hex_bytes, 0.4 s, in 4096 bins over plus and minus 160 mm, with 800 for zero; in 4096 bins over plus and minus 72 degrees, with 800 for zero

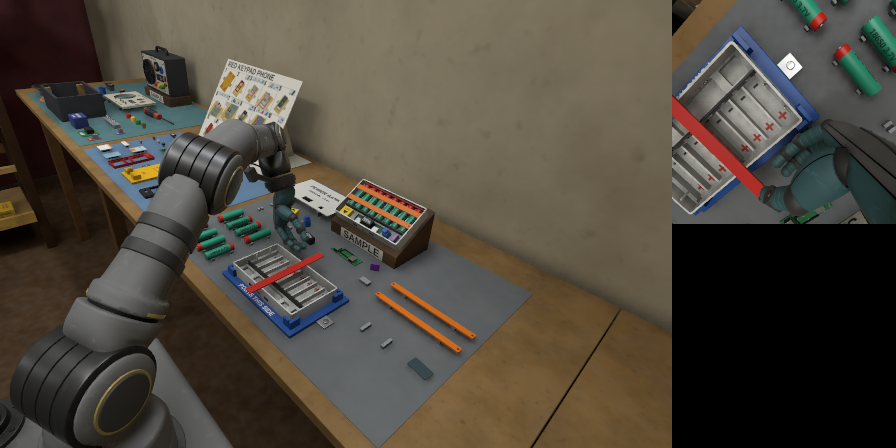R -46 452 671, 62 42 -66, -29 91 30, 22, tips 13 23 105, 18 57 105, 4 57 106. Base. Camera 508, 3 52 86, 100 -6 0

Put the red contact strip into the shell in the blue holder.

8118068F28057FF7FFBA4800800800800800800800800800800800800
